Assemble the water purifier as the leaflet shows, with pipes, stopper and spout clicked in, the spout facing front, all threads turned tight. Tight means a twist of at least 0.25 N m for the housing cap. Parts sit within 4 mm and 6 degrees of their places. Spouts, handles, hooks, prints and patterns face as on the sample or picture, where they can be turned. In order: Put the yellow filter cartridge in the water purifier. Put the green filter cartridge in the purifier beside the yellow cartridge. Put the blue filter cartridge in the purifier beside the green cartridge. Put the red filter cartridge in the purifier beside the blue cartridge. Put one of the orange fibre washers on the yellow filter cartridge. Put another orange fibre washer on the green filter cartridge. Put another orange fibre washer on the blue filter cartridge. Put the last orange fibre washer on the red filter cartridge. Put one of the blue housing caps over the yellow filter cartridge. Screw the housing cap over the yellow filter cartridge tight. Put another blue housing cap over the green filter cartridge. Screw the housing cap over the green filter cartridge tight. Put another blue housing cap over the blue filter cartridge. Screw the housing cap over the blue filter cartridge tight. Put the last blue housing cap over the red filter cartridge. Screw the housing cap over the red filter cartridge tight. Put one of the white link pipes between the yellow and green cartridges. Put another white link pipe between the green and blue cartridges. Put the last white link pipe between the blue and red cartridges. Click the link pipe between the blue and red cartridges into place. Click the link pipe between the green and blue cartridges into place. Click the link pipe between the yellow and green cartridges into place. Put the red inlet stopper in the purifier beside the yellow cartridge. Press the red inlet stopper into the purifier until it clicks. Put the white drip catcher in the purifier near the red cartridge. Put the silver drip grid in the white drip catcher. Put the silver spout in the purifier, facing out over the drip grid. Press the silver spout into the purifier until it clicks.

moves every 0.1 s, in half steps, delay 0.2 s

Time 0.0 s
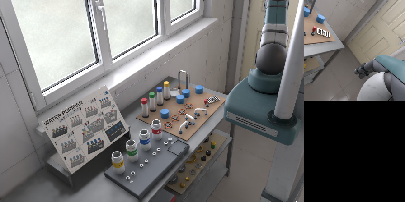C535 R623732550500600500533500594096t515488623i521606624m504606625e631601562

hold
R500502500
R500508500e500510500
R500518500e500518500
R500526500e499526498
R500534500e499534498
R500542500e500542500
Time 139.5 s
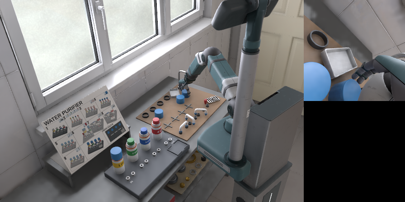C535 R546781676519598511450500587070t515504624i521589626m504590625e570669583

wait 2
Rt500505500i500496500m500495500
hold
Rt500505500i500496500m500495500
Rt500505500i500496500m500495500
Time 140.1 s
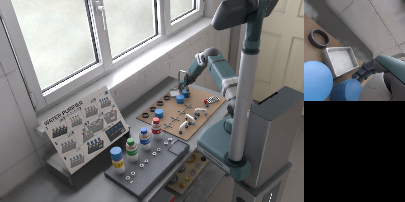C535 R546782676519598511450500587068t515505624i521588626m504588625e570670584

Ri500496500m500495500
Rt500504500i500496500m500495500
Rt500504500i500495500m500495500
Rt500504500i500495500m500495500
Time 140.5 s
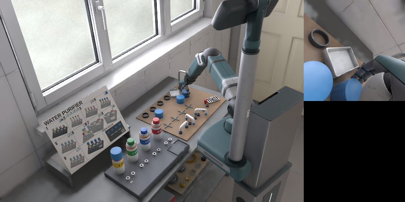C535 R546782676519598511450500587056t515511624i521583626m504581625e570670584

Rt500499500i500495500m500500499
Rt500505499i500498499m500499499
Rt501513499i499494499m500496499
Rt501521497i499490498m500494499
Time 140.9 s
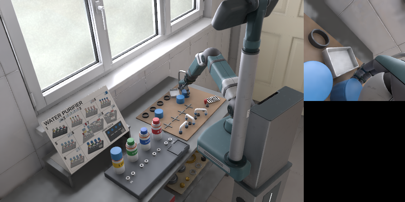C535 R546782676519598511450500587052t515512624i521578626m504578626e570670584

R500496500t501520497i499488498m500493499
R500492500t501520496i500486498m500491498
R498482496t501520497
R497470490
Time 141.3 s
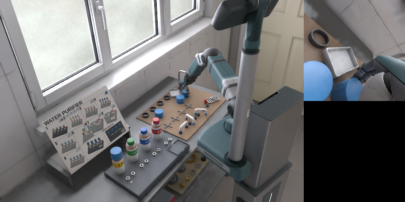C535 R546781676519598511450500587049t515515624i521578625m504578625e570670584

R490456480500498500500i499487498
R482446462500496500500
R470444443500492500500
R462450425500490500500
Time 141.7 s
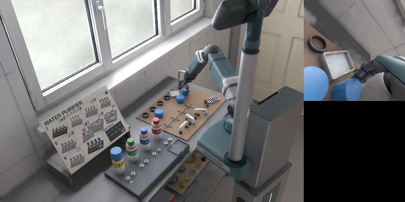C535 R545775673518598511450500586049t515514624i521578625m504578625e570663582

R457458414500488500500
R454464409497488499500
R452468405497486499500
R449470404498486501500
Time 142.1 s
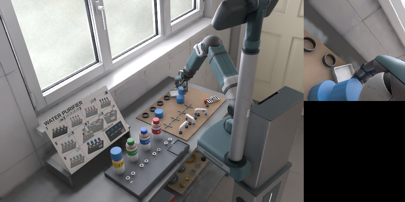C535 R538764658517598513443499582049t515514624i521578625m504578625e567647573

R449470403498484501500
R449470404497484499500
R449470404497482499500
R448468405500482500500
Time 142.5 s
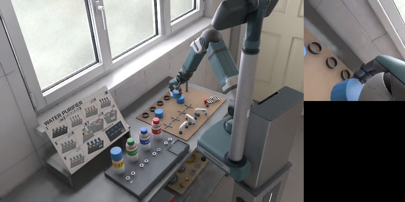C535 R529758640516598514436499577049t515514624i521578625m504578625e563635561

R447468404500482500500
R445470404498480501500
R441470406497478499500
R441470406497478499500
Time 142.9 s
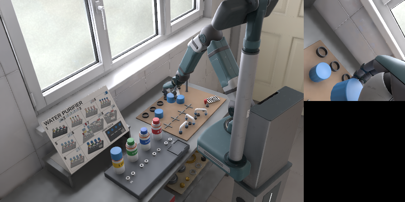C535 R517750616514598517425499566049t515514624i521578625m504578625e561626549

R440470407498478501500
R440468407500476500500
R439470405500476500500
R439474405498476501500
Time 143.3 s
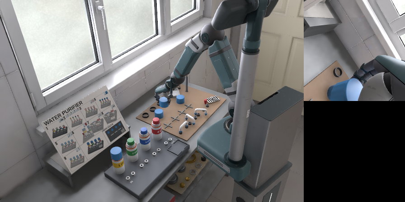C535 R505743596511598518415500553049t515514624i521578625m504578625e560620537

R439480405498476501500
R438486403498474501500
R437492402500474500500
R436496400498474501500
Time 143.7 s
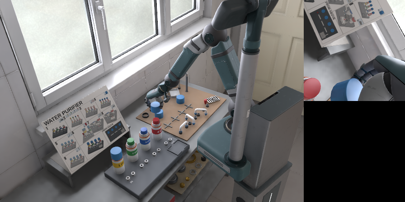C535 R493738576508598520407500536049t515514624i521578625m504578625e560616526

R436500400498474501500
R436502400500474500500
R436504400500474500500
R439508401500474500500
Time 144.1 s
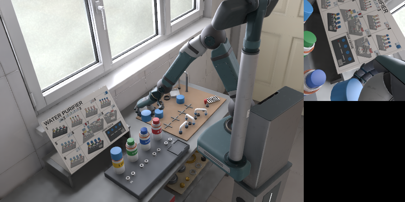C535 R480737556504598521401500517049t515514624i521578625m504578625e557616520

R441510406498476501500
R448512414498480501500
R458508431498484501500
R473506453498490501500
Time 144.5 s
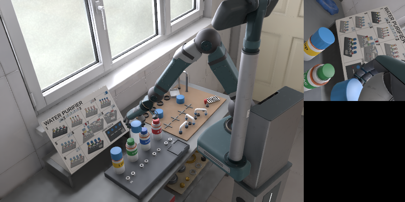C535 R468738536500598522400500498049t515514624i521578625m504578625e551618514

R484504472498494501500
hold
hold
hold
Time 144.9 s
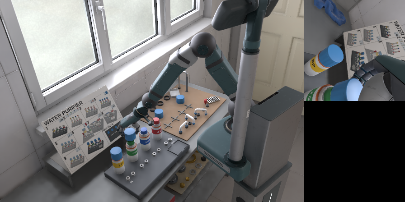C535 R462740525498598521401500489049t515514624i521578625m504578625e547620511

hold
R502508499503496501500t500521496
R502516499504494500500
R502526499503496501500
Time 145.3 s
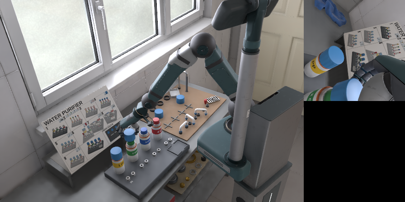C535 R461740525498598521401500489049t515514624i521578625m504578625e546620511

R500534500503496501500
R502532499
R500524500
R500516500
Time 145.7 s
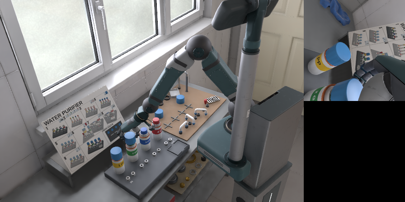C535 R461746525496597524401500485048t514514624i521578625m504578625e543622512

R500510500
hold
hold
hold
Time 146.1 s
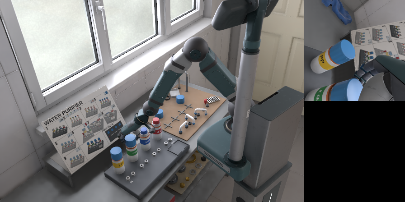C535 R462749525496597524401500485049t514514624i521577625m504578625e540624512

Rt501516498i500491499m500494499
Rt500505500i500497500m500498500
Rt500499500i500501500m500501500
R500500500t500497500i500503500m500503500
Rt500496500i500505500m500505500
Rt500492500i500509500m500509500
Rt501494500
Rt501497500
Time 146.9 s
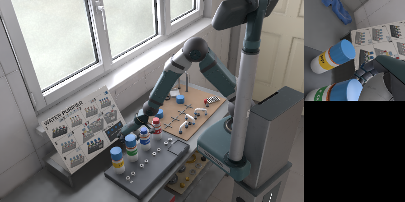C535 R461749525496597524401500485058t514510624i521582625m504582625e540624512

R499498503498502501500
R489492505491512504500
R478486506485522510500
R476490487480522510500
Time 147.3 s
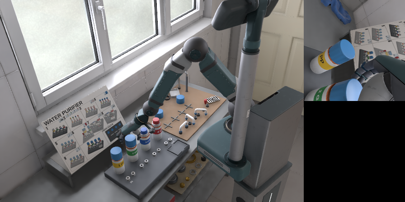C535 R461749525496597523401499487068t515505624i521588625m504588625e540624512

R474494468478518510500t500502500
R459496471479520512500t501507500
R446496488481520511500t500509501
R442498513487516506500t498511500
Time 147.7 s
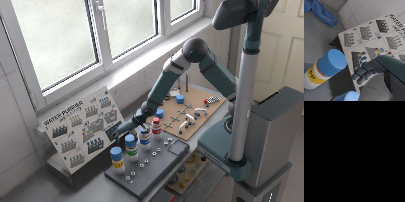C535 R456747521492599509400491504075t516498624i521588625m504588625e539625512

R449500533495512503500t495511500
R471502550498510501500t492508500
R493502559501510502500t491503500
R522502554501510502500t492498500
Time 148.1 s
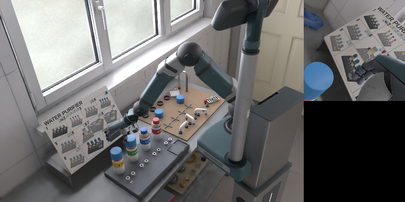C535 R444747524488599502402488517063t520510624i521588625m504588625e534629513

R542502542500508500500t494495500
R554502520502506499500t497493500
R558502496t500491500
R550502469500496500500t503491500
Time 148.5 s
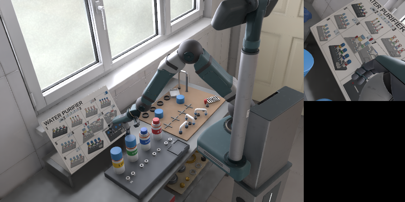C535 R449747535488599503404488524060t511513624i521588625m504588625e535629517

R533502449500490500500t505492500
R504502440500488500500t508495500
R478502442500488500500t509499501
R458502458500490500500t509504501
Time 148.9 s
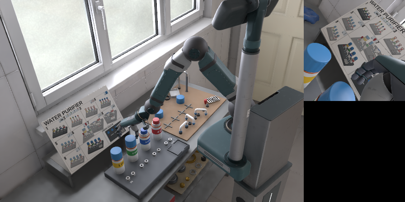C535 R458747529488599503403487521070t507503624i521588625m504588625e540625515

R443502479500494500500t506507501
R441500506500500500500t502509500
R448500530500504500500t498510500
R471500550500508500500t494509500
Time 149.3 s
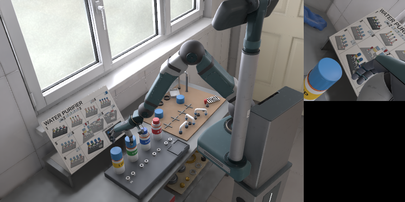C535 R451748520488599502402488514076t520498624i521588625m504588625e536627512

R496502560501510502500t491505500
R523502553501510502500t489500500
R546504540500508500500t491495500
R557504517t494492500
